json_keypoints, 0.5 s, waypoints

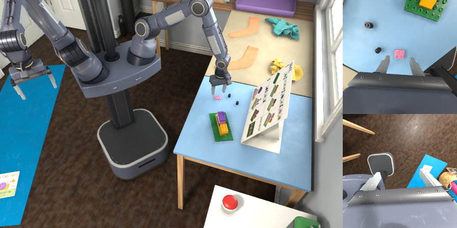R 301 -400 1182, 0 0 -100, 0 -100 0, 110. L 400 453 813, 0 0 -100, -27 -96 0, 56. Base. Camera 1221 -316 1886, -57 32 -75, 51 86 -3
{"right": {"points": [301.0, -400.0, 1302.1, 300.8, -335.1, 1182.1, 300.8, -465.1, 1182.1]}, "left": {"points": [399.9, 453.5, 932.6, 389.7, 417.0, 812.6, 410.0, 489.8, 812.5]}, "base": [0.0, 0.0, 0.000]}

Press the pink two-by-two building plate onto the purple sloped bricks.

{"right": {"points": [300.9, -400.0, 1302.2, 300.6, -335.0, 1182.2, 300.6, -465.0, 1182.2]}, "left": {"points": [398.3, 455.3, 895.5, 388.3, 419.0, 775.5, 408.6, 491.8, 775.6]}, "base": [-0.1, -0.1, 0.000]}
